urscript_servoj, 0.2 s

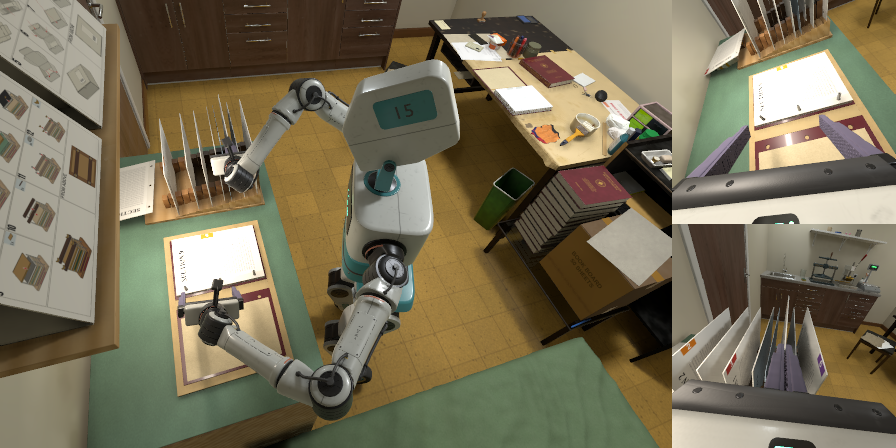R joints 129 -4 -134 84 -89 106 133, 541 -214 286, 33 -86 -38, -93 -36 0, 2. L joints 106 69 -116 101 -53 44 -64, 521 235 122, 32 -63 -71, -94 -30 -16, 128. Torso joints 375. Base. Camera 247 691 1151, -6 -59 -80, -99 -5 12
servoj([2.2494, -0.0626, -2.3365, 1.4722, -1.5597, 1.8507, 2.3219]) # right
rq_move(251) # right
servoj([1.8448, 1.2122, -2.0178, 1.7569, -0.9201, 0.7678, -1.1094]) # left
rq_move(0) # left
set_torso([0.375])
set_base([0.000, 0.000, 0.0000])

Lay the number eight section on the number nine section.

servoj([2.3139, -0.0716, -2.3292, 1.4524, -1.5704, 1.8934, 2.2553]) # right
rq_move(255) # right
servoj([1.8458, 1.2130, -2.0182, 1.7587, -0.9218, 0.7675, -1.1078]) # left
set_base([0.000, 0.000, -0.0001])
